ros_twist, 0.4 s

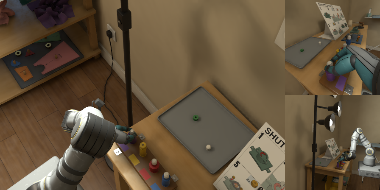R 414 81 77, 72 5 -69, 7 -100 0, 2, tips 16 29 104, 14 49 105, 6 38 52. Base. Camera 33 -413 1214, 37 43 -83, 76 -66 0

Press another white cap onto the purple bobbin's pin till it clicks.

twist: {linear: {x: 0.001, y: -0.001, z: 0.025}, angular: {x: 0.00, y: 0.00, z: 0.00}}
gripper: {position: 0.000}
thumb: {thumb_x: 0.000, thumb_y: 0.000, thumb_z: 0.000}
index: {index_x: 0.000, index_y: 0.000, index_z: 0.000}
middle: {middle_x: 0.000, middle_y: 0.000, middle_z: 0.000}
cmd_vel: {linear: {x: 0.000, y: 0.000}, angular: {z: 0.000}}
